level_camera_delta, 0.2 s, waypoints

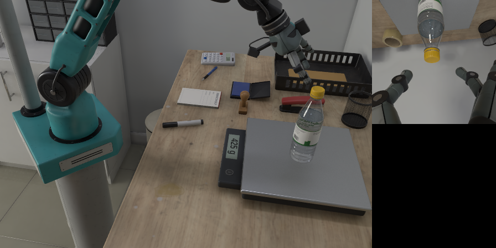R 284 403 746, 60 78 -14, 23 0 97, 60, tips 0 -38 121, 19 83 112, 0 37 123, -19 83 112. Camera 711, 0 60 80, 100 0 0

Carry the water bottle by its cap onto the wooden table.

R508510497500500500492t500505500i500504497m500495500r500504497
